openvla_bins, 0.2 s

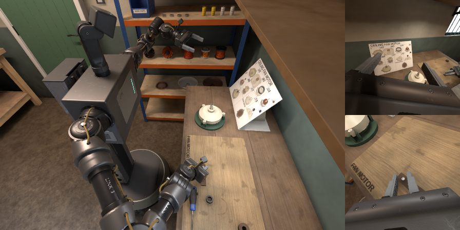R 157 261 830, 55 7 83, 70 50 -51, 24. L 144 -414 959, 86 48 -20, -51 72 -47, 110. Base. Camera 1628, -4 -68 -73

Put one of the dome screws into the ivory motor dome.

128 128 128 128 128 128 0 128 128 128 128 128 128 255 128 128 128
